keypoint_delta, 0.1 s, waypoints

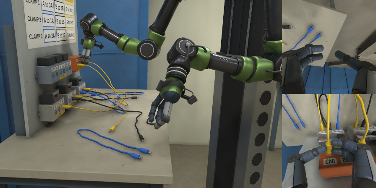R -305 185 1394, -18 98 -4, -3 -5 -100, 8, tips 0 -13 128, 12 12 129, -12 12 130. L 44 272 693, -39 92 -4, 9 0 -100, 26, tips 0 22 129, 12 -21 131, -12 -21 130. Base. Camera 405, 0 25 97, 100 -1 0

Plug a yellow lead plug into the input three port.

R486498502500500492500500508t500515490i500487493m500488493 L500500499499501501500500501t500500500i500500500m500500500 B500500500
